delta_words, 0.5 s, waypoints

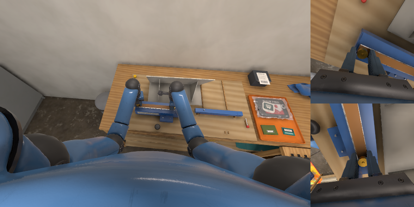R 114 803 396, 0 100 -1, 11 1 99, 25. L -121 803 416, 0 100 0, 99 0 17, 32. Base. Camera 1711, 0 89 46, 100 0 0

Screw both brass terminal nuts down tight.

R right 3 away 7 cw 41 open 15 L right 0 B500500500
